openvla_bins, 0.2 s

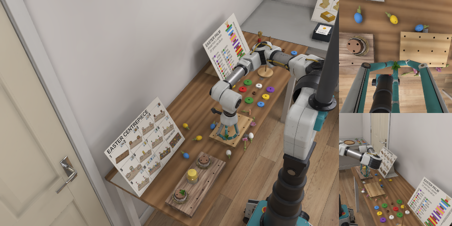R 291 124 1653, 7 62 78, 87 -41 25, 8, tips 0 -11 199, 10 5 199, -8 5 200. Base. Camera 1388, -10 -70 -70

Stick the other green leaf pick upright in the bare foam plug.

95 147 104 128 129 129 0 128 128 128 128 128 128 128 128 128 128 128 128
